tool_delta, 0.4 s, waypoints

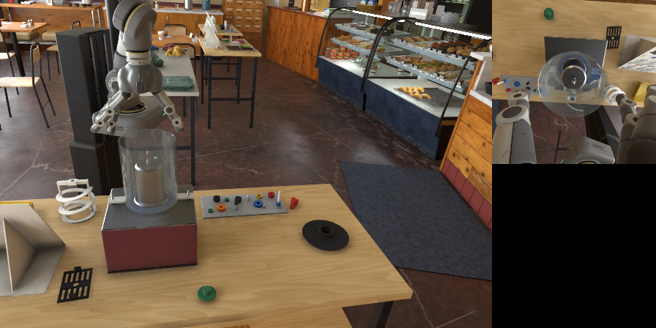R -256 380 912, 1 100 1, -98 1 -20, 152, tips 0 -93 176, 30 124 157, 0 91 178, -30 124 157. Base. Camera 787, 3 47 88, 100 -6 0

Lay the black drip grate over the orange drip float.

R500500478500501500500t500500500i500501499m500500500r500500500 B500500500
